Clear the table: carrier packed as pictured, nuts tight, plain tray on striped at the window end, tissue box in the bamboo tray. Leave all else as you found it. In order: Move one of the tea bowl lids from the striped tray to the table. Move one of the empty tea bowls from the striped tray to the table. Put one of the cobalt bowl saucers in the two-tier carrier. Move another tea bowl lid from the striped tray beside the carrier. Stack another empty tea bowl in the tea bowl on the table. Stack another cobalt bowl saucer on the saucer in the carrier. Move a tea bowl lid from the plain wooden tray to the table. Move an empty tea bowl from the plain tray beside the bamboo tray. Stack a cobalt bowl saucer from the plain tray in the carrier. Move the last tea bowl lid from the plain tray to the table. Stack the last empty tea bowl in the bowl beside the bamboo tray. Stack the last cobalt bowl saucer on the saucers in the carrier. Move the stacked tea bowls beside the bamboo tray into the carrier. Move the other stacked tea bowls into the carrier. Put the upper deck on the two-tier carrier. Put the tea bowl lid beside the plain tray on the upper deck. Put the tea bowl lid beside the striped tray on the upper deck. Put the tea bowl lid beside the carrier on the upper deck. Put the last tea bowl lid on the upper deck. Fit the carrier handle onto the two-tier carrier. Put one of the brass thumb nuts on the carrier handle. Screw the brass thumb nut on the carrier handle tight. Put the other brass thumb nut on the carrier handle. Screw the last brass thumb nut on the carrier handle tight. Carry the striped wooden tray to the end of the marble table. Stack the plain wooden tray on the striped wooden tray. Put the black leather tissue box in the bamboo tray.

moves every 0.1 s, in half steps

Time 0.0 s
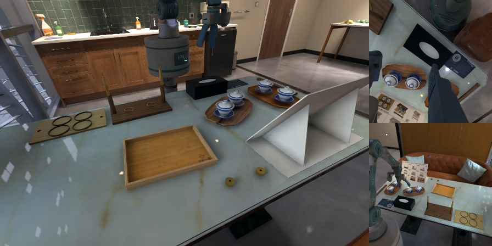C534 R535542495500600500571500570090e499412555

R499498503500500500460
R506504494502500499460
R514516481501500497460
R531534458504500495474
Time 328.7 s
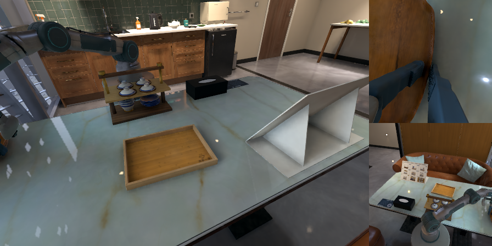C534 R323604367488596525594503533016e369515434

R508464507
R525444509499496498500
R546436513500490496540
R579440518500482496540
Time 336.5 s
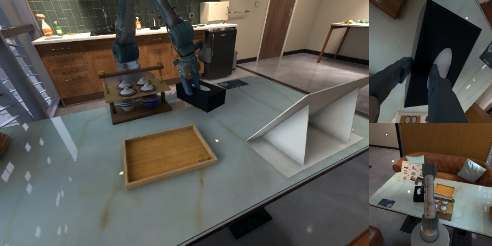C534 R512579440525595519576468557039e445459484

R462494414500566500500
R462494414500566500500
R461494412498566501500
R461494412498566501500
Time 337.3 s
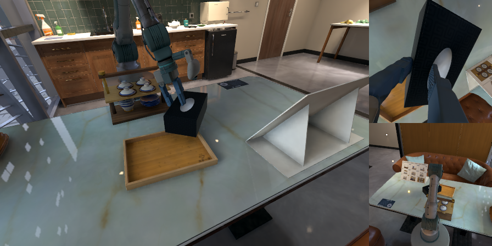C534 R494578401529595490589469465039e437461475

R461492412497566499500
R459494413498566501500
R459496413498566501500
R460494415496564502500
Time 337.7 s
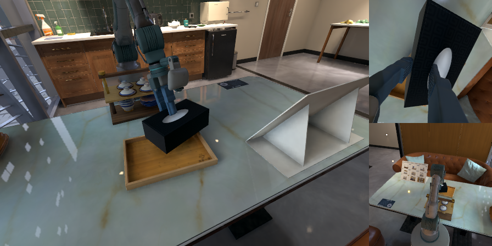C534 R485578382520595478561470427039e436465468

R463494420496560502500
R472494440498546501500
R481494462497530499500
R493492483496514500500
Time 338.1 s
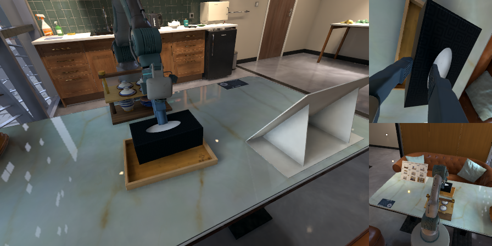C534 R478578368511595472532470410039e437469462

R500492496
R501494502498500501500
hold
hold
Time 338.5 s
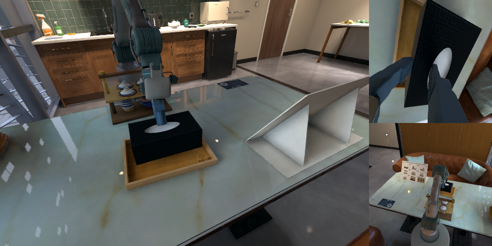C534 R478578368510595471530469410039e437469462

R502510504
R500526504497502499500
R500538504
R498536505
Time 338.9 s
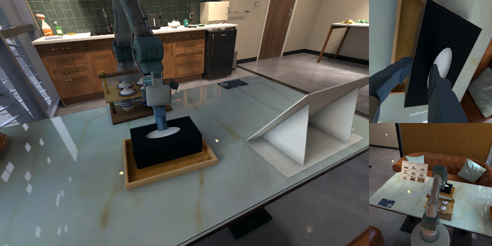C534 R478585368510595470529468410039e438471461

R498526505
R499514503500500500515
R501504502
hold
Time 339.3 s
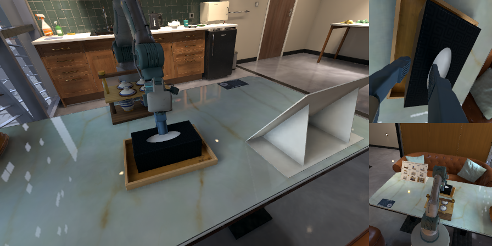C534 R478588368510595470529469410052e439473459

hold
hold
hold
R500488500
R501474497
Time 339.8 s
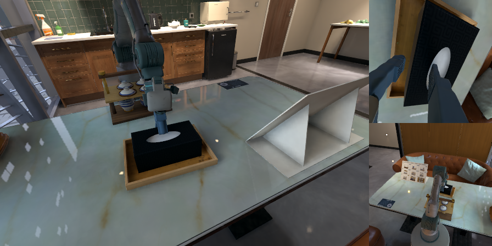C534 R478587367510595470529468410054e439473459

R501450497
R499428503500500500536
R492406518
R484390534
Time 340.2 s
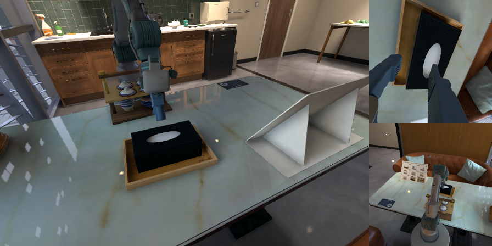C534 R477571369510595470529468410071e436467465

R480384543
R480390546
R484416536
R488444525
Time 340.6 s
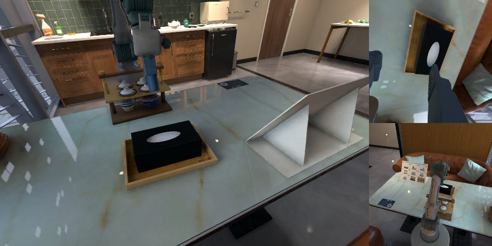C534 R474550377510595470529468410090e430458478

R495472512
hold
hold
hold
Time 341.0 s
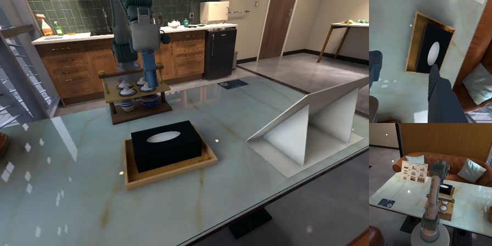C534 R473548378510595470529469410090e429457480

hold
hold
hold
hold
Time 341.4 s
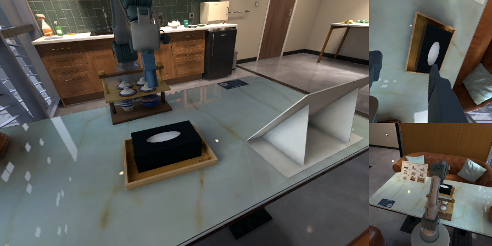C534 R473548378510595470529469410090e429457480

hold
hold
hold
hold
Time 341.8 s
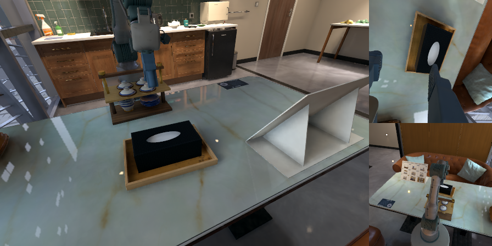C534 R473548378510595470529469410090e429457480

done
